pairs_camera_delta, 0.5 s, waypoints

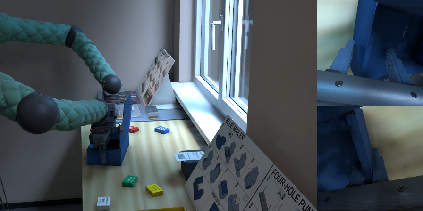R -215 217 1920, 8 96 28, -8 28 -96, 9. L -200 115 2102, 3 99 -12, -8 -12 -99, 51. Base. Camera 798, 0 -95 -30

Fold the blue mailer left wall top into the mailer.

R: position x=+0 y=+4 z=+2 rotation rx=-0.5 ry=-0.1 rz=+0.1 grip=-9 | L: position x=-1 y=+24 z=-6 rotation rx=+21.6 ry=+0.1 rz=-2.0 | base forward=+0 left=+0 turn_left=+0.0
